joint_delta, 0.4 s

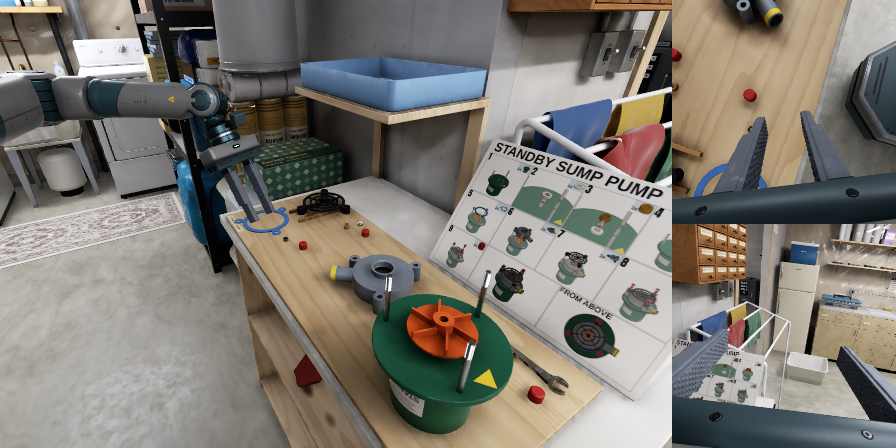R joints 45 74 9 142 -116 72 47, 520 -380 537, 98 19 -7, 19 -98 -3, 128. L joints 76 83 -79 114 -76 65 -37, 512 402 115, 19 -43 -88, -91 -42 1, 40. Torso joints 662. Base. Camera 298 -293 491, 44 74 -50, 86 -52 -1

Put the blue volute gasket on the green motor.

R504501495499499500501500 L431628469471499320566500 B500500500
